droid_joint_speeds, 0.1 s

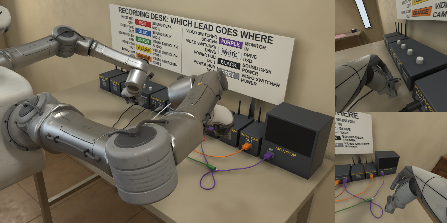R joints 124 119 -120 122 -105 55 -99, 500 -444 1092, 27 33 -91, 77 -64 0, 10, tips 17 32 122, 18 69 124, 7 47 80, -11 43 71. L joints 92 33 -101 69 -114 86 -22, 749 173 899, 42 0 -91, -1 -100 0, 0, tips 18 -39 122, 19 -61 123, 7 -49 67, -11 -47 60. Torso joints 700. Base. Camera -238 -936 1609, 65 60 -45, 68 -73 0

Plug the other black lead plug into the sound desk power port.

[0.00, 0.00, 0.00, 0.00, 0.00, 0.00, 0.00, 0.91, 0.000, 0.000, 0.000, 0.000, 0.000, 0.000, 0.000, 0.000, 0.000, 0.000, 0.000, 0.000, 0.00, 0.00, 0.00, 0.00, 0.00, 0.00, 0.00, 1.00, 0.000, 0.000, 0.000, 0.000, 0.000, 0.000, 0.000, 0.000, 0.000, 0.000, 0.000, 0.000, 0.000, 0.000, 0.000, 0.00]
